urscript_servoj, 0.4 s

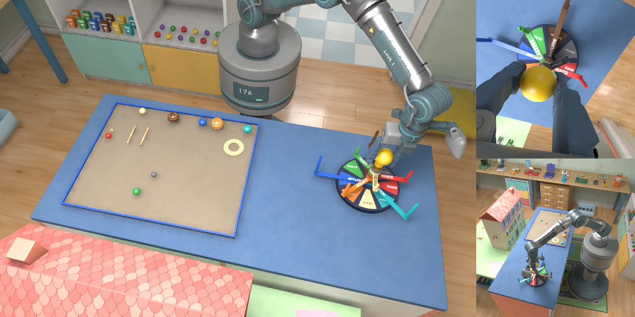R joints -45 48 67 1 66 41, 510 487 158, -1 0 -100, -7 100 0, 51. Torso joints 120. Base. Camera 1154 190 1009, -54 -14 -83, -22 97 -1
servoj([-0.7892, 0.8434, 1.1624, 0.0091, 1.1468, 0.7117])
rq_move(111)
set_torso([0.120])
set_base([0.000, 0.000, 0.0000])

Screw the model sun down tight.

servoj([-0.7671, 0.8676, 1.1184, 0.0060, 1.1659, 1.3449])
rq_move(124)
set_base([0.000, 0.000, -0.0001])
